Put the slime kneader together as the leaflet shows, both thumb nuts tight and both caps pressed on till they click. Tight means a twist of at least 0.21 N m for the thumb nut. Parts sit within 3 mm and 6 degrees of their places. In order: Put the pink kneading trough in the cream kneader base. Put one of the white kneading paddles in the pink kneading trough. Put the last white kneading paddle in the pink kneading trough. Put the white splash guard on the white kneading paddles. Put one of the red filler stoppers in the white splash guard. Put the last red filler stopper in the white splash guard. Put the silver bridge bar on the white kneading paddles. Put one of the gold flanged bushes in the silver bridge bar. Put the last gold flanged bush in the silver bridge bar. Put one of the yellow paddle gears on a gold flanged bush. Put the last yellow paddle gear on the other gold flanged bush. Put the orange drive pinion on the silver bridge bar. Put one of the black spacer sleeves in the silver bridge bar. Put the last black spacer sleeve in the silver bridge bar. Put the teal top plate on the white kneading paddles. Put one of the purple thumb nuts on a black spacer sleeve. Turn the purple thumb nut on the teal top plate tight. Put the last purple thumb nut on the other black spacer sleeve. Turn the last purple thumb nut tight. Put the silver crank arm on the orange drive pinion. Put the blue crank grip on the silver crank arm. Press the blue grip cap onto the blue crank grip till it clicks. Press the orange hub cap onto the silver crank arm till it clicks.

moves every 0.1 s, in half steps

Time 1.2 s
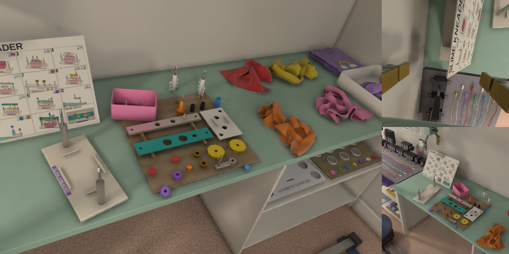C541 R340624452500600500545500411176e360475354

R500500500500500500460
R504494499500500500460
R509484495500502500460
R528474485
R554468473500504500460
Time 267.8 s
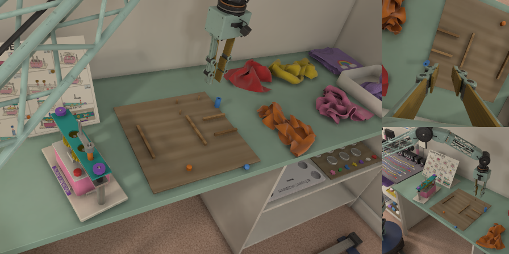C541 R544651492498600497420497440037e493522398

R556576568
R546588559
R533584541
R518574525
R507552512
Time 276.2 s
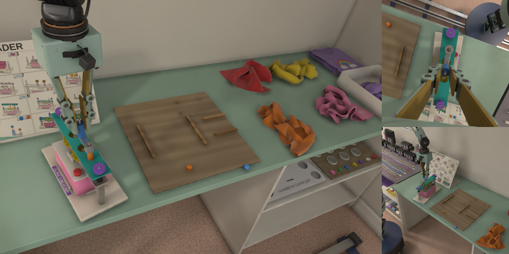C541 R448640400503600496420500439023e436452349

hold
hold
R500500500
R498494501
R498480501
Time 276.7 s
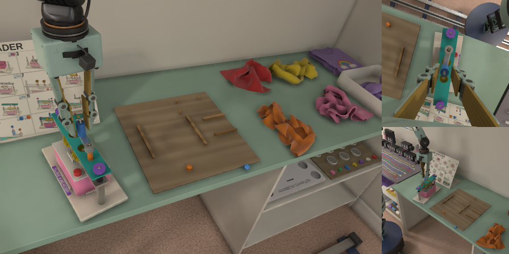C541 R448640400503600496420500439033e436451349

R499462503
R501446502
R515444505498502501500
R541448506499502503500
R573460511498502507500
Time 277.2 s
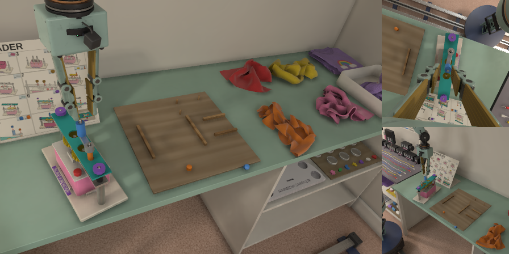C541 R453627401502600496420499440033e436446339

R599470512500504511500
R613480515503506514500
R615490514506506515500
R616494513509504514500
R616502513511504513500
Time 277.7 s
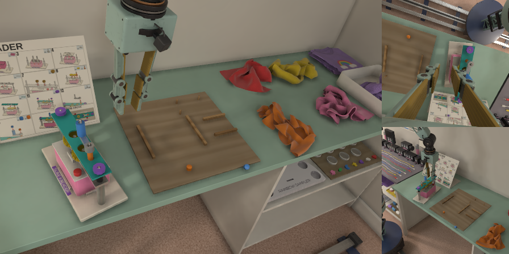C541 R481623405488599501418490443033e455448336

R618506513513506512500
R623510515518506513500
R626516516521506511500
R632520516523508509500
R635528517524508508500
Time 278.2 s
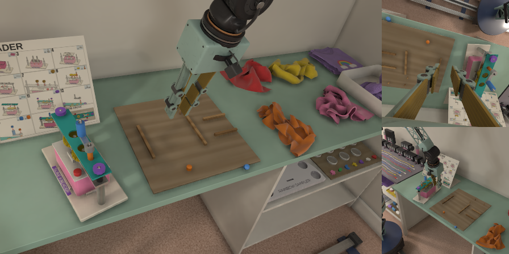C541 R514626409476596517417489446033e479455336

R637534516527510505500
R635542517529510502500
R633546518528512500500
R630556517525514499500
R626566516525516497500
